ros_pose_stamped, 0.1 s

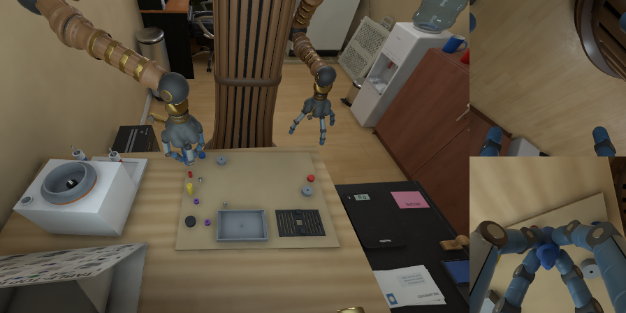R 514 -256 875, 0 0 -100, -42 91 0, 21, tips 0 -20 178, 20 0 178, 0 21 178, -20 0 179. L 201 323 751, 0 11 -99, 20 -97 -10, 195, tips 0 110 179, 110 0 179, 0 -110 179, -110 0 179. Base. Camera 1036 -111 1492, -65 4 -76, 1 100 4
right_pose: {position: {x: 0.5136, y: -0.2563, z: 0.8749}, orientation: {x: -0.213, y: 0.977, z: -0.002, w: 0.000}}
right_gripper: {position: 0.0209}
right_thumb: {thumb_x: 0.0000, thumb_y: -0.0197, thumb_z: 0.1780}
right_index: {index_x: 0.0205, index_y: -0.0001, index_z: 0.1783}
right_middle: {middle_x: 0.0000, middle_y: 0.0208, middle_z: 0.1782}
right_ring: {ring_x: -0.0200, ring_y: -0.0001, ring_z: 0.1787}
left_pose: {position: {x: 0.2006, y: 0.3227, z: 0.7514}, orientation: {x: -0.993, y: -0.102, z: -0.004, w: 0.053}}
left_gripper: {position: 0.1954}
left_thumb: {thumb_x: 0.0000, thumb_y: 0.1098, thumb_z: 0.1788}
left_index: {index_x: 0.1098, index_y: 0.0000, index_z: 0.1788}
left_middle: {middle_x: 0.0000, middle_y: -0.1099, middle_z: 0.1788}
left_ring: {ring_x: -0.1099, ring_y: 0.0000, ring_z: 0.1788}
base: {forward: 0.0000, left: 0.0000, turn_left: 0.000}

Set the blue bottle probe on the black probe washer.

right_pose: {position: {x: 0.5342, y: -0.2909, z: 0.9089}, orientation: {x: -0.285, y: 0.959, z: -0.001, w: 0.000}}
right_gripper: {position: 0.0065}
right_thumb: {thumb_x: 0.0000, thumb_y: -0.0012, thumb_z: 0.1670}
right_index: {index_x: -0.0072, index_y: -0.0002, index_z: 0.1605}
right_middle: {middle_x: 0.0000, middle_y: -0.0069, middle_z: 0.1605}
right_ring: {ring_x: 0.0086, ring_y: -0.0001, ring_z: 0.1601}
left_pose: {position: {x: 0.2008, y: 0.3228, z: 0.7515}, orientation: {x: -0.993, y: -0.102, z: -0.004, w: 0.053}}
base: {forward: 0.0001, left: 0.0002, turn_left: 0.000}
